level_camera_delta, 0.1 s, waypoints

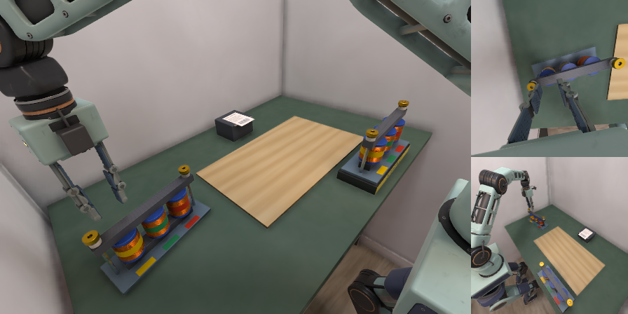R -273 286 299, 0 100 0, 61 1 79, 40. Base. Camera 1276, -5 57 82, 100 9 0

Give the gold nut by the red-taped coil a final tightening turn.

R537495548500495500500 B500500500
